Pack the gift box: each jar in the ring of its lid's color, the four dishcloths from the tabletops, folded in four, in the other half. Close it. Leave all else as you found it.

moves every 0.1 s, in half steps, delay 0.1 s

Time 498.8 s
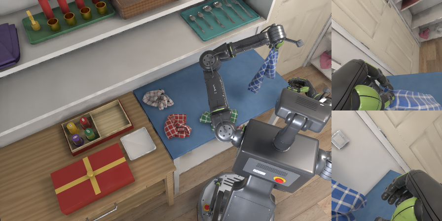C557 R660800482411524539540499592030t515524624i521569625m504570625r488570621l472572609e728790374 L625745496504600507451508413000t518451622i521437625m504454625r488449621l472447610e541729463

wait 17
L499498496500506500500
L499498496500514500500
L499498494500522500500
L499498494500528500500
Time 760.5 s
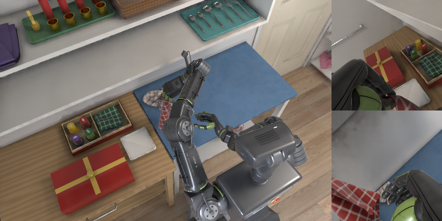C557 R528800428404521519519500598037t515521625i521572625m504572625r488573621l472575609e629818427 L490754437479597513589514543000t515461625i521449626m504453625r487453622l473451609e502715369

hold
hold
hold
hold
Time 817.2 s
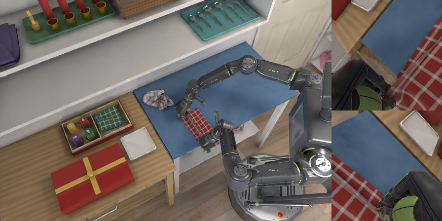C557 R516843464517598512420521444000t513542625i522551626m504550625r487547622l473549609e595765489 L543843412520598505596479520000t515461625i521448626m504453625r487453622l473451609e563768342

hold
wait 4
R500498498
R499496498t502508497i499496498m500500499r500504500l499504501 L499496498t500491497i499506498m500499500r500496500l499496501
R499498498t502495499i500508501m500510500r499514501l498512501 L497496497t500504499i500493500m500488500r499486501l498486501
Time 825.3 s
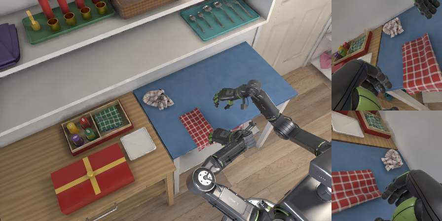C557 R564806453492600503406491534033t515523625i521571625m504570625r487571621l472573609e640808415 L552806401493600505576509436033t515477624i521429626m504430625r488429621l472427609e520746332

B493539457
B494532465
B495524474
B497516483
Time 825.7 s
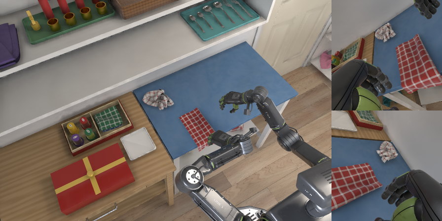C557 R570806448492600504412491546033t515523625i521571625m504570625r487571621l472573609e641808400 L552806398494600506567508426033t515477624i521429626m504430625r488429621l472427609e511746334

B498507492
L504498501
hold
hold
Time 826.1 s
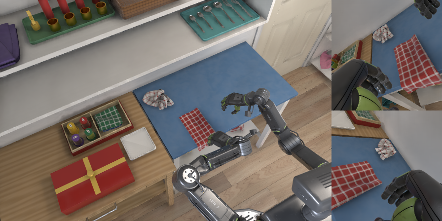C557 R572806446493600504413491549033t515523625i521571625m504570625r487571621l472573609e641808397 L552806398494600506565508424033t515477624i521429626m504430625r488429621l472427609e509746334

hold
hold
R501504488503502507500t500491500i500509500m500509500r500509500l500509500e501522486 L495506495508504502500t500509500i500491500m500491500r500491500l500491500
R507512479505504513500t500482500i500517500m500517500r500515501l500517500e503546470 L489514493513508505500t500518500i500482500m500482500r500485501l500483499
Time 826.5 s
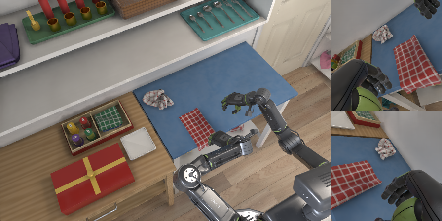C557 R572806447492600504413491549033t515523625i521571625m504570625r487571621l472573609e641808397 L552806398494600506565508424033t515477624i521429626m504430625r488429621l472427609e509746334

R509520469508506520500i500516500m500517500r500515500e505564452 L484524490521512507500r500485500
R511522461509508525500r500510500e508572438 L480528489527514508500r500490500
R511526460510510527500l500502499e512574429 L476532486527514508500
R511528460510510527500r500502500e515570426 L478532487527514508500r500498500
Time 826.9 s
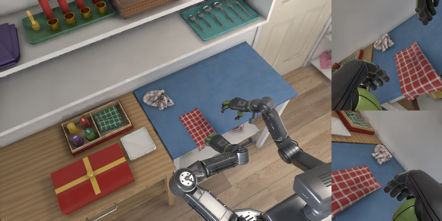C557 R573810441479597510418477552067t515506625i521587626m504587626r487587622l472590609e642821387 L549811397490597521558523422066t515494625i521412626m504412625r488413622l472411609e504750330

R511530461511510525500 L480532489529516509500
R511530463511508525500 L481534492529516509500
R508532465510508527500 L481536492526514510500
R506532466513508525500 L483534492526512510500
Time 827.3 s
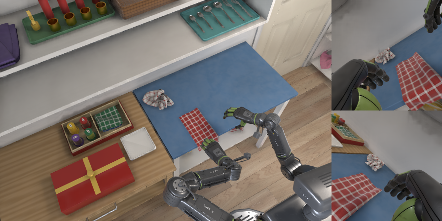C557 R574816433461590519428457555069t515505625i521588626m504588625r487589622l473587610e647835370 L544818396487590542546542422068t515495624i521411626m504412625r488412622l472410609e498758324

R506536466517506523500 L487536493528512513500
R505538468522506520500 L491536494530510513500
R503542470524506520500 L493536496529508515500e495568487
R500542473524504520500 L492534498529508515500e495574478
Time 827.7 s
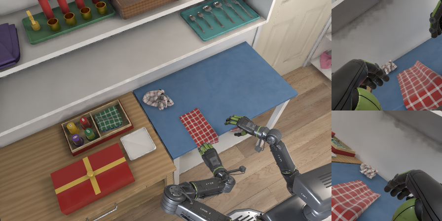C557 R575824427447579532440439551069t515505625i521588626m504589625r487589622l473587610e653844351 L540826395484578560535561429068t515495624i521411626m504412625r488412622l472410609e495769321

R500544473524504522500e541510429 L493538496529508515500e500576475
R500542475526506522500e539506439 L493538496529508515500e503572476
R500542475526506522500e550502462 L495538497529508515500e507568477
R502542476524506520500e569496495 L494538499527508515500e509566478
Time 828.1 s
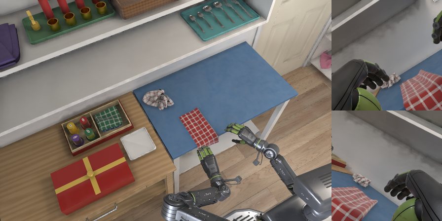C557 R574833421438563547452422541069t515505625i521588626m504589625r487589622l473587610e662846336 L538834395479562576523578442068t515495624i521411626m504412625r488412622l472410609e495785316

R503538480521506517500 L496534499524508514500e511556480
R502532484517504516500 L496528499520506511500e511540488
R501524488513502513500 L498520500517504508500e512530494
R500514492508502508500 L498512500511502505500e508522494
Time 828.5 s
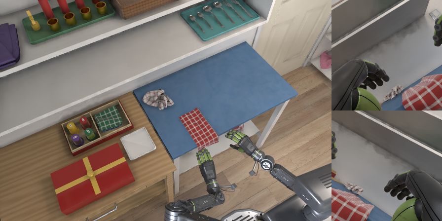C557 R574840418433548557463412530069t515505625i521588626m504589625r487589622l473587610e676845338 L537841395478547585512588454068t515495624i521411626m504412625r488412622l472410609e498797312

R499506494e512496517 L500506498505502503500
R501500496501500502500e507498512
hold
hold
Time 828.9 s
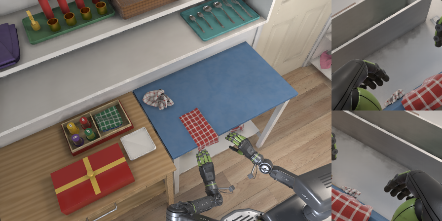C557 R574843416431541560469409526069t515505625i521588626m504589625r487589622l473587610e679843343 L537843395478540589508591460068t515495624i521411626m504412625r488412622l472410609e499800312

hold
R500496498e507496514
Re518490529
Re522486540
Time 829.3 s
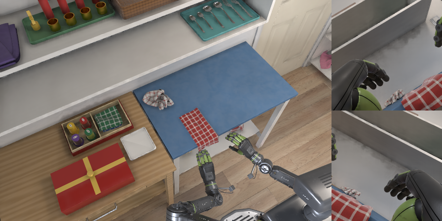C557 R574843416431541560469409526069t515505625i521588626m504589625r487589622l473587610e680843344 L537843395478541589508591460068t515495624i521411626m504412625r488412622l472410609e499800312

Re524484547
R500498500e524480555
Re521474558
R500498498e520470562
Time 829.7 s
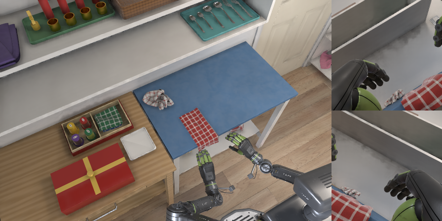C557 R574843416431540560469409526069t515505625i521588626m504589625r487589622l473587610e685840353 L537843395478541589508591460068t515495624i521411626m504412625r488412622l472410609e499800312

Re516468565
R499498498e511464566
R499498498500498500500e505462565
Re504460564 L500498498
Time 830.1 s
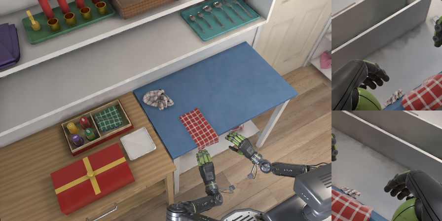C557 R574843416431540561469409526069t515505625i521588626m504589625r487589622l473587610e688833367 L537843395478541589508591460068t515495624i521411626m504412625r488412622l472410609e499800312

R500498498e498460561
Re492458560
Re489456557
R499498498e483456554
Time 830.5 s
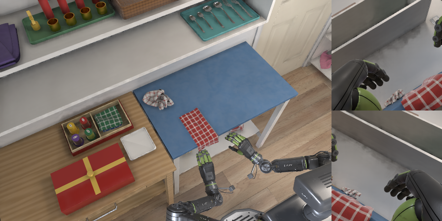C557 R574843416431540560469408526069t515505625i521588626m504589625r487589622l473587610e688824380 L537843395478541589508591460068t515495624i521411626m504412625r488412622l472410609e499800312

Re480456551
Re476456550
R501498496e473454547
Re467454544
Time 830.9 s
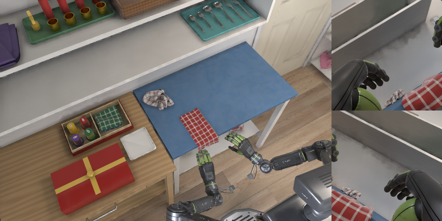C557 R574843416431540560469408525069t515505625i521588626m504589625r487589622l473587610e683815391 L537843395478541589508591460068t515495624i521411626m504412625r488412622l472410609e499800312

Re464454541
R499500498e460454540
R500500498499500498500e457454535
Re473470520
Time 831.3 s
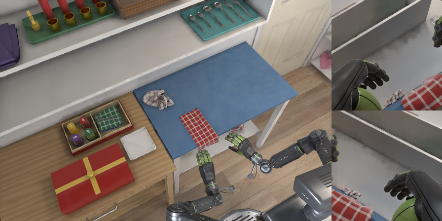C557 R574843416431540560469408525069t515505625i521588626m504589625r487589622l473587610e676805400 L537843395478541589508591460068t515495624i521411626m504412625r488412622l472410609e499800312

hold
R500498498500500500500
hold
hold
R492510500507500504500 L504508507507500504500
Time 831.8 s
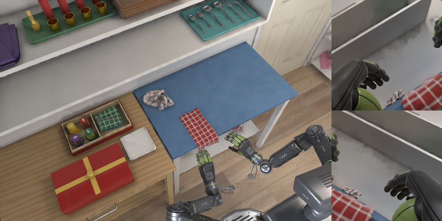C557 R574843416431541560468409526069t515505625i521588626m504589625r487589622l473587610e672801403 L537843395478541589508591460068t515495624i521411626m504412625r488412622l472410609e499800312

R485520501516500510500 L510520517515500508500
R479530501522500513500 L515530524522500511500
R475534502524500514500 L518534527525500514500
R473536502525500516500 L520534527525498516500
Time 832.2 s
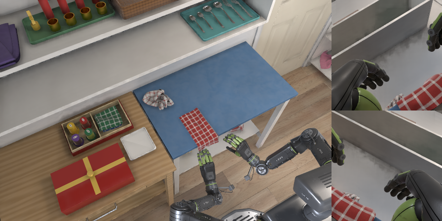C557 R571847417429531564474405517069t515505625i521588626m504589625r487589622l473587610e667807400 L538847399477531592503595469068t515495624i521411626m504412625r488412622l472410609e504805315

R473534500525500516500 L520534527525498516500e564560517
R477532501524502514500 L517532524524500514500
R479528501522502513500 L515530522522500511500
R484522500516500510500 L510520519516500510500
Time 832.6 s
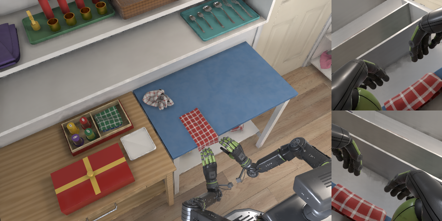C557 R565854418427510567485401498069t515505625i521588626m504589625r487589622l473587610e654818393 L542854405474510596492599487068t515495624i521411626m504412625r488412622l472410609e517818320

R488514499511500507500 L509514512511500507500
R496506501 L505506505
hold
hold
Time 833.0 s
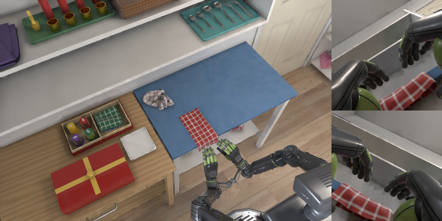C557 R562857418426500568491401490069t515505625i521588626m504589625r487589622l473587610e647823386 L544857408474500597487599497068t515495624i521411626m504412625r488412622l472410609e527823323

R500498498
hold
R500498502 L497498503
R497496505 L496498507
R496496507 L496496509
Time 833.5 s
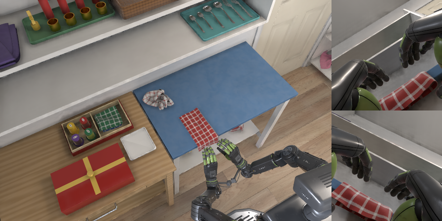C557 R562857418426500568490401490069t515505625i521588626m504589625r487589622l473587610e647823386 L543857409474500597487599496068t515495624i521411626m504412625r488412622l472410609e527823323

R496496509 L496496509
R498496508 L496496509e505506497
R498496508 L496496509
R498496508 L496496507
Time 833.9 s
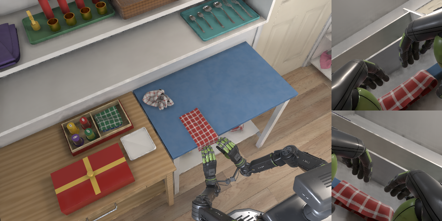C557 R561856420426500568490401490069t515505625i521588626m504589625r487589622l473587610e646823386 L542857411474500597487599496068t515495624i521411626m504412625r488412622l472410609e527823323

R496496507 L498496508
R496496507 L496496509
R496496507 L496496509
R496496507 L496496509
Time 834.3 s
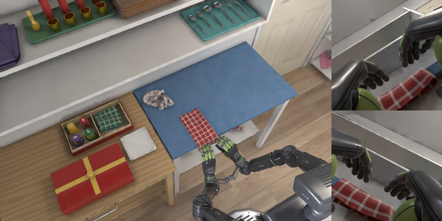C557 R560856422426500568490401490069t515505625i521588626m504589625r487589622l473587610e645823386 L541856413474500597487599496068t515495624i521411626m504412625r488412622l472410609e528823324

R496496507 L494496509
R496496507 L494496509
R496496507 L496496507
R496496509 L496496507
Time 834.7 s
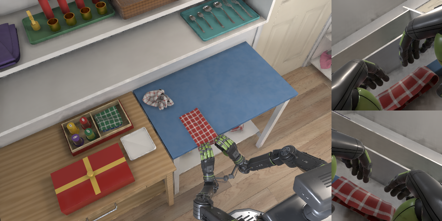C557 R559856424426500568490401490069t515505625i521588626m504589625r487589622l473587610e644822386 L540856416474500597487599496068t515495624i521411626m504412625r488412622l472410609e529823325

R496496509 L496496509
R496496507 L496496509
R496496507 L496496507
R496494509 L496496507
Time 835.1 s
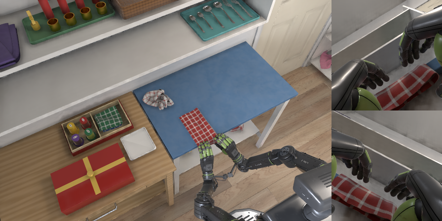C557 R558856426426500568490401490069t515505625i521588626m504589625r487589622l473587610e642822386 L539856418474500597487599496068t515495624i521411626m504412625r488412622l472410609e530823326

R496494507 L496494507
R496492507 L497490505
R497490505 L497490505
R497488503 L497488503
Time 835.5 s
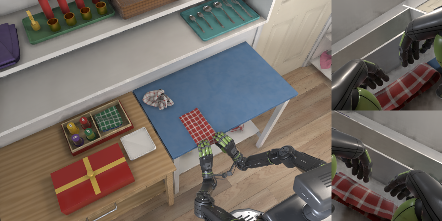C557 R557854429426500568490401490069t515505625i521588626m504589625r487589622l473587610e641822386 L538855419474500597487599496068t515495624i521411626m504412625r488412622l472410609e531823326

R500488500 L500488500
R502486499 L500486498
R503486497 L501486496
R503488495 L503486495
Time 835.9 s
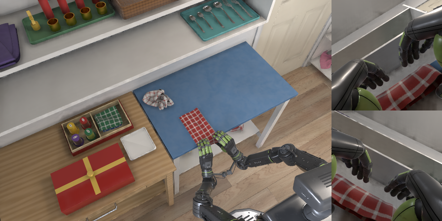C557 R557852429427500568490401490069t515505625i521588626m504589625r487589622l473587610e642821387 L538852420474500597487599496068t515495624i521411626m504412625r488412622l472410609e529821326

R504488493 L504488493
R504488493 L504488493
R504488493 L504488493
R504488493 L506490493
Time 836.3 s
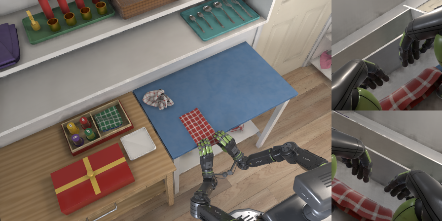C557 R558850428427501568490401490069t515505625i521588626m504589625r487589622l473587610e644819389 L538850419474501597487599496068t515495624i521411626m504412625r488412622l472410609e526820326

R504488491 L504490491
R506488491 L504490491
R506490491 L504490491
R506490491 L507492489
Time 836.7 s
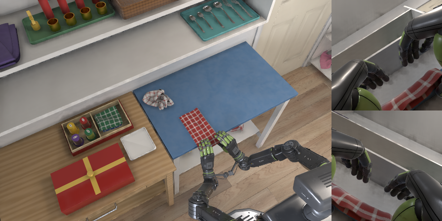C557 R558848426427500568490401490069t515505625i521588626m504589625r487589622l473587610e647818391 L539849417474501597487599496068t515495624i521411626m504412625r488412622l472410609e523819325

R504490491 L505492489
R504490491 L505492489
R504490491 L506490491
R506492491 L506492491
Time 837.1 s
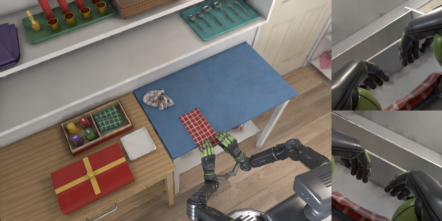C557 R559847425427500568490401490069t515505625i521588626m504589625r487589622l473587610e649817392 L540847415474501597487599496068t515495624i521411626m504412625r488412622l472410609e521818324

R506492491 L507492489
R504492491 L505492489
R504492493 L504492491
R503494495
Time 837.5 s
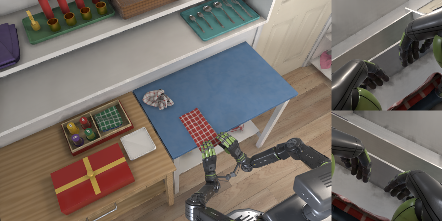C557 R560846423427500568490401490069t515505625i521588626m504589625r487589622l473587610e650816393 L541846414474501597487599496068t515495624i521411626m504412625r488412622l472410609e520818323

hold
hold
L502498499
hold
hold
L502498499
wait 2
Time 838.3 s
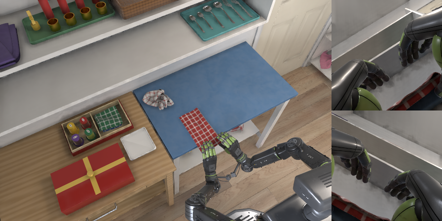C557 R561845423427500568490401490069t515505625i521588626m504589625r487589622l473587610e651816394 L542846413474500597487599496068t515495624i521411626m504412625r488412622l472410609e520818323

R500500500t500502500i500498500m500498500r500498500l500502499 L500500498t500498500i500501500m500502500r500502500l500501501
R500502500t500504500i500496500m500495500r500495500l500499499 L500502498t500495500i500504500m500505500r500505500l500507501
R502502499t500504500i500496500 L500502498
R502502499t500504500i500496500m500495500r500495500 L500502498t500495500i500504500m500505500r500505500l500504500
R502502500t500504500i500495500m500495500r500495500 L500502498t500496500i500504500m500505500r500505500l500503499
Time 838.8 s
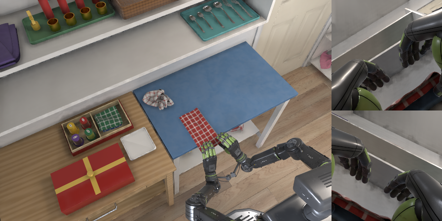C557 R560846423426500568490401490062t515508625i521585626m504585626r487585622l474584611e651816393 L542847413474500597487599496061t515492624i521414626m504416625r488415622l472417610e520818323

R500502500t500504500m500495500r500495500l499503498 L499502498t500496500i500504500m500505500r500505500l500503500
R500502500t500504500i500495500m500495500r500495500l499508498 L499502498t500496500i500505500m500505500r500505500l500504500
R502502499t500504500i500495500m500495500r500495500 L500502498t500496500i500505500m500505500r500505500l500505500
R502502499t500504500i500495500m500495500r500495500 L500502498t500496500i500505500m500505500r500505500
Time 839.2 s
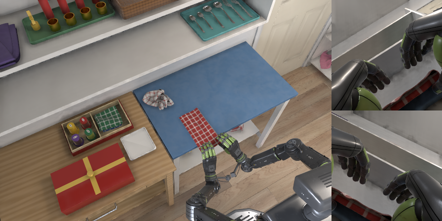C557 R561847423426500568490401490053t515512625i521580626m504579626r487579622l474584611e650817393 L541848413474500597487599496052t515487624i521419626m504421625r488421622l472420609e521818323

R502504499t500504500i500495500m500495500r500495500 L500502500t499496500i500505500m500505500r500505500l500504500
Rt500504500i500494500m500494500r500495500 L500502500t499496500i500506500m500505500r500505500l500505500
R500502500t500504500i500494500m500494500r500495500 L500502498t500496500i500506500m500505500r500505500l500505500
R500502500t500504500i500494500m500494500r500495500 L499502498t500495500i500506500m500505500r500505500l500505500
